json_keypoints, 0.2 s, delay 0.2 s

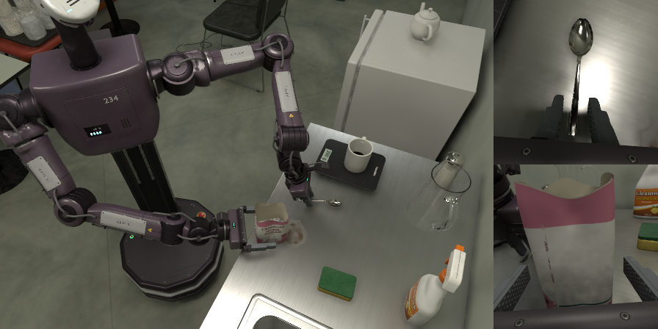R 461 363 56, 21 97 -12, 98 -21 0, 110. L 388 534 15, 18 33 -93, 87 -49 0, 28. Camera 939 171 1009, -60 17 -78, 32 95 -4
{"right": {"points": [436.3, 246.3, 70.7, 398.0, 376.4, 56.0, 525.0, 348.9, 55.6]}, "left": {"points": [365.7, 494.4, 126.1, 408.6, 522.0, 14.9, 366.8, 545.5, 14.9]}}

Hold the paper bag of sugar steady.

{"right": {"points": [436.0, 246.8, 70.6, 424.9, 371.1, 55.8, 497.7, 355.2, 55.6]}, "left": {"points": [365.2, 495.1, 124.2, 395.7, 529.4, 12.9, 378.3, 539.2, 12.9]}}
